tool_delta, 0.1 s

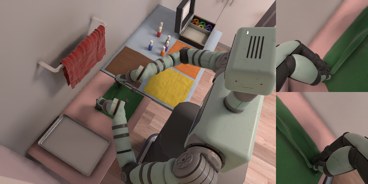R -12 948 599, -9 100 3, -93 -10 36, 0, tips 12 34 104, 18 40 105, 3 39 105. L -96 948 452, -8 100 6, 79 10 -61, 0, tips 11 -32 104, 18 -39 104, 3 -40 106. Base. Camera 969, 9 86 51, 99 -11 0

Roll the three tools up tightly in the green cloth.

R500498503501500500500t507539473i495472481m502485490 L499502503499500500501t508459473i496526482m502516490 B500500500
